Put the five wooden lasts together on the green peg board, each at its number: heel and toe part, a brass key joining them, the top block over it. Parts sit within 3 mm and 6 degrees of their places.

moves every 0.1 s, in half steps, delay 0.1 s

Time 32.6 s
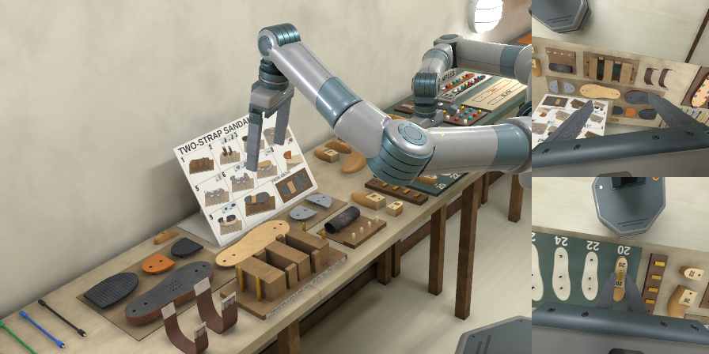C527 R598738714500600500431500428021e635671790 L483661592482598509456500410128e549636534

R503492502 L504490500
R503478502e502478501 L504476500e497478505
R502462501e502460501 L503458502e497460505
R502446501e502444501 L503444502e496444507
R503436499e500440500 L504434500e496440510
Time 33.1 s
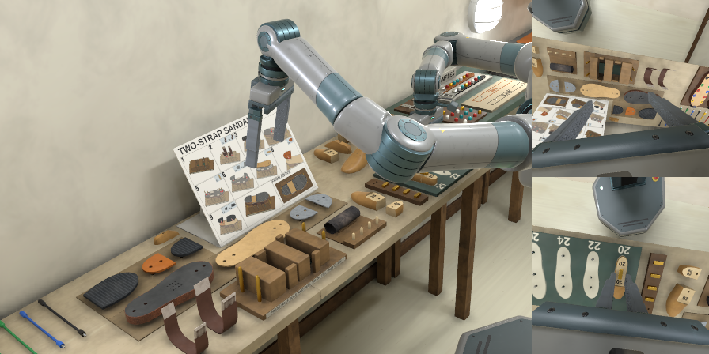C527 R598734714500600500431500428021e635668790 L483657592482598509456500410128e549633534

R503438499e500444500 L503436499e496444510
R502442501e500450500 L502442501e495448509
R502446501e502450501 L502446501e496448507
R502448501e502450501 L503448502e497448505
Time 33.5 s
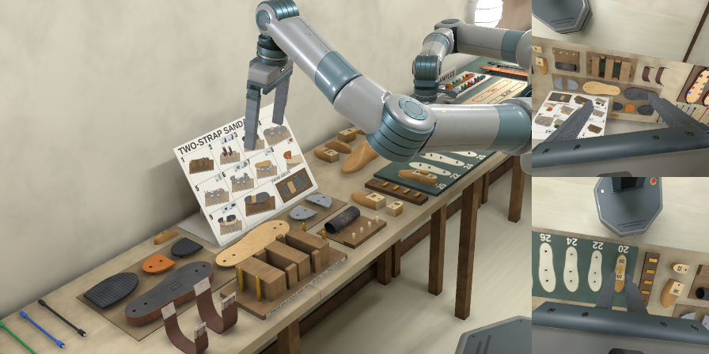C527 R598724714500600500431500428021e635657790 L483647592482598509456500410128e549623535

R503450499e502452501 L503448502e497450505
R504448500e502450501 L504446500e497450505
R504450500e502452501 L504448500e497450505
R502452501e502454501 L504450500e497452505
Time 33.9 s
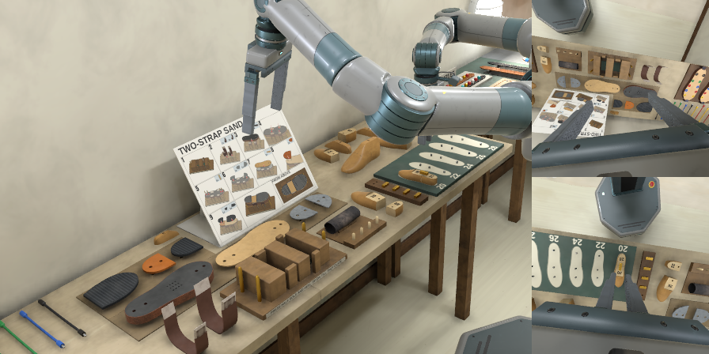C527 R598715714500600500431500428021e635648790 L483638592482598509456500410128e549614535

R502458501e502458501 L503456502e497456505
R502468501e502466501 L503466502e496462502
Le496476502
hold
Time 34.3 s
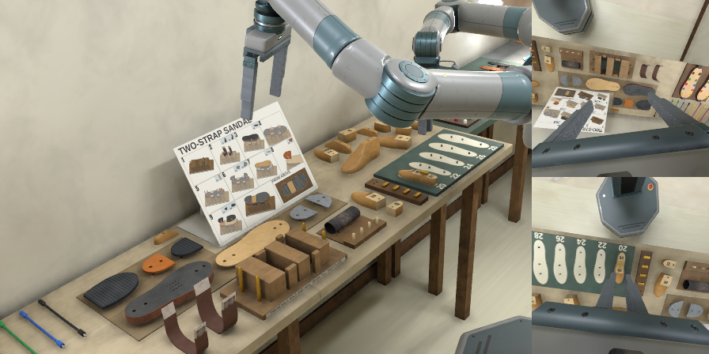C527 R598707714500600500431500428021e635640790 L483630592482598509456500410128e549606535

R503498499
hold
hold
hold
R503498499499498502500
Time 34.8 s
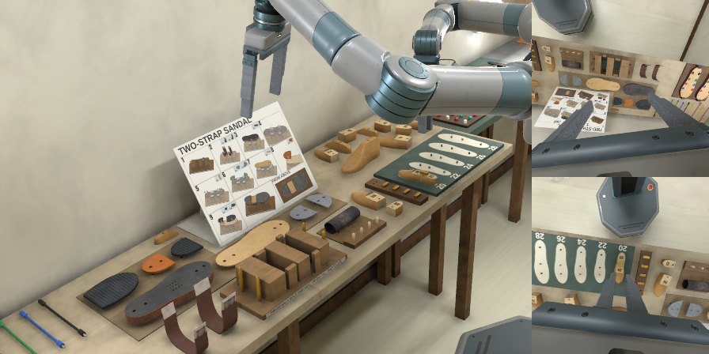C527 R598707714501600500431500428021e635640790 L483630592482598509456500410128e549605534

R499498497499494502500
R492498486500480500500
R482498472500464500509
R468498452500442500500
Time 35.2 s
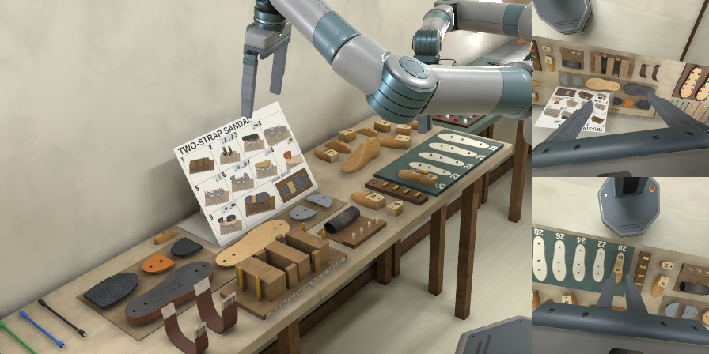C527 R597706712500600500436500423021e634640790 L483629593482598509456500410128e549605534

R455500435502424501519
R442506415502408501500
R433518400499400502506e399504412
R426542391499396502500
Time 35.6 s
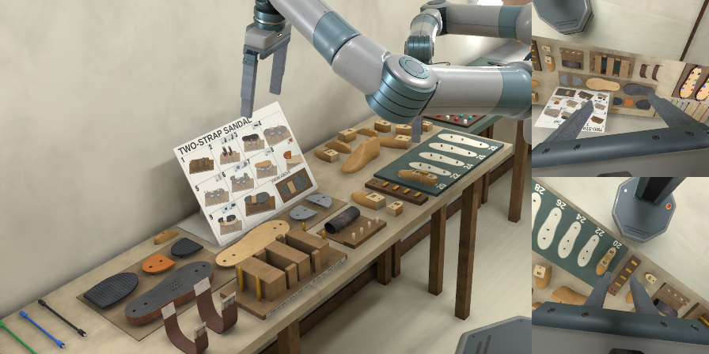C527 R589707700500600501478501402051e621640781 L483630592482598509456500410128e549604534

R426566391499394502500
R433594402499398502500
R444610416499406502500 L503496502
R457612436499422502500
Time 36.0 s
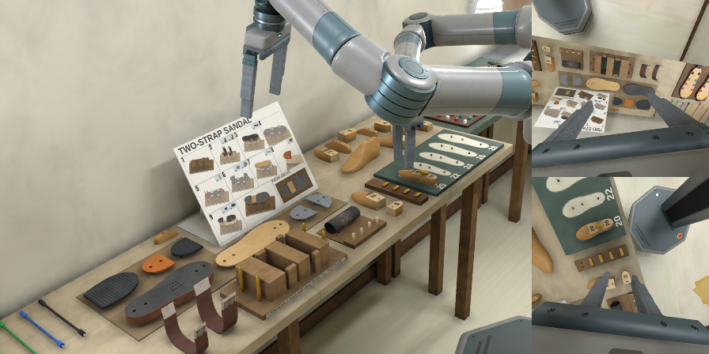C527 R576720681501600500540500408051e605645763 L483630592482598509456500410128e549604534

R468598452499440502500
R482572472498462503500
R491548488498480503500
R498524496
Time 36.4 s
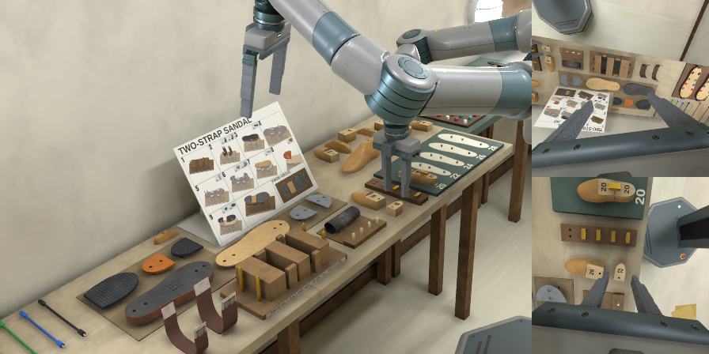C527 R570736673501600500569500428051e599654752 L483630592482598509456500410128e549604534

hold
hold
hold
R502522501502502501500
R502546501
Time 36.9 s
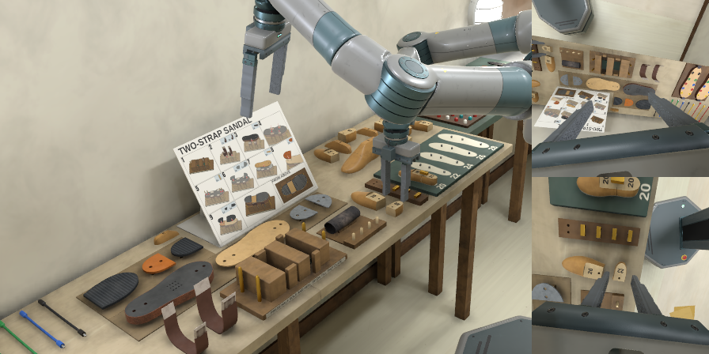C527 R570738673500600500570500429051e599656752 L483629592482598509456500410128e549604534

R504564500
R502562501
R502544501
R502524501
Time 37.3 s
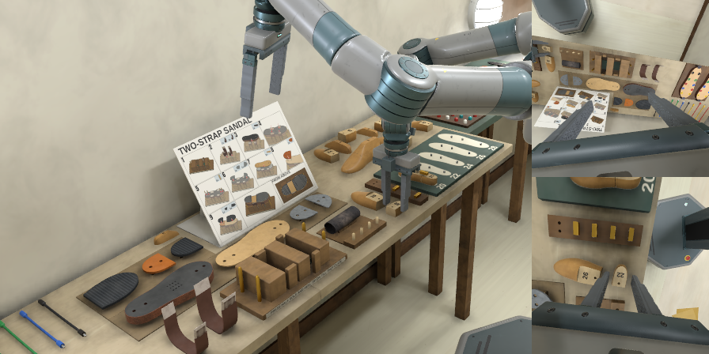C527 R570748673500600500570501428051e600662750 L483630592482598509456500410128e549604534

hold
R503502502500500500460
R502498501500500500460
R502498501500500500464
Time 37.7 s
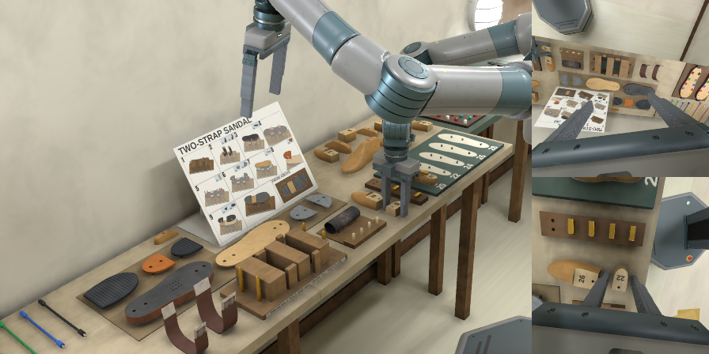C527 R570751673499600500570501428036e601664750 L483629592482598509456500410128e549604534

hold
R503496502500502500500
R511482509500508500500
R521464520500518500500
R538436542500536500500
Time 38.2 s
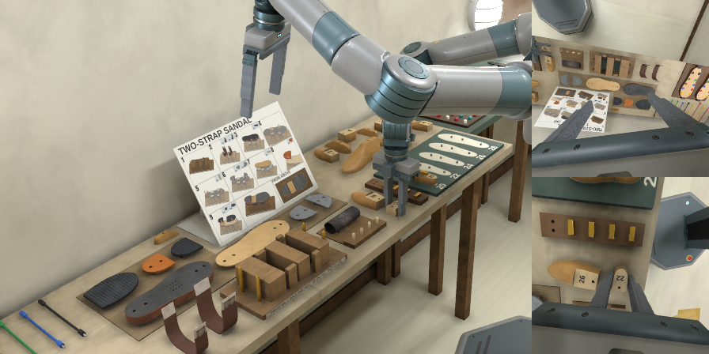C527 R570751673500600500569500427034e601663750 L483630592482598509456500410128e549604534

R557416563500556500500
R580420591500576500500
R599442610498590499500
R614470627498600499500
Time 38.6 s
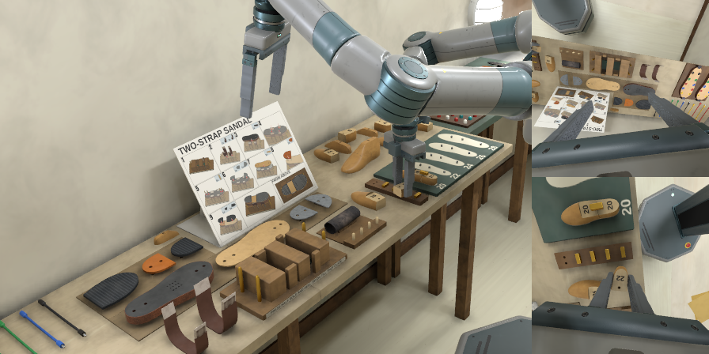C527 R578738683499600500544501410034e607658762 L483630592482598509456500410128e549604534

R621488636499604497500
R621496636501604498500
R615500630501602498500
R601502611501592498500
